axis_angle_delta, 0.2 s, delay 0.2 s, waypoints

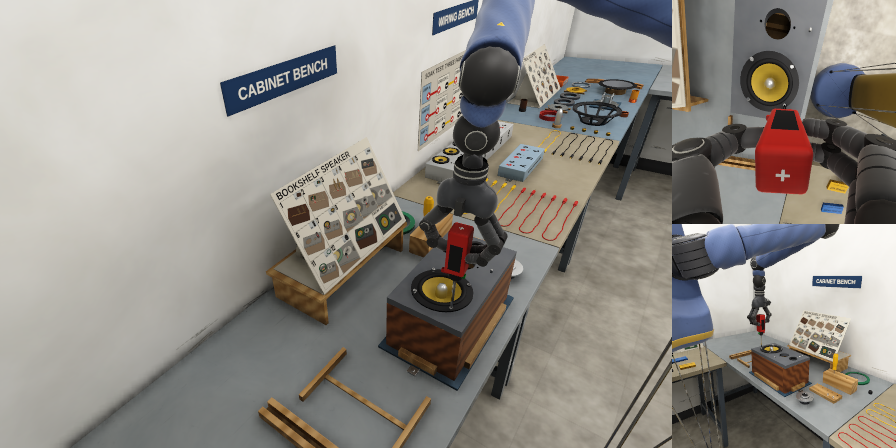R 545 -85 339, 2 0 -100, -100 10 -2, 35, tips 0 -30 157, 15 28 159, -15 28 159. Base. Camera 437 629 890, 40 -73 -56, -90 -44 -6

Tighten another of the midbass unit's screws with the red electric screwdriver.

position: 0.0 -0.1 -0.4; rotation: -0.22 0.32 -0.92 0.8; gripper: 2.1; thumb: 0.0 1.9 -0.8; index: 0.0 -1.6 -0.6; middle: 0.0 -1.6 -0.5
base: 0.0 0.0 0.0
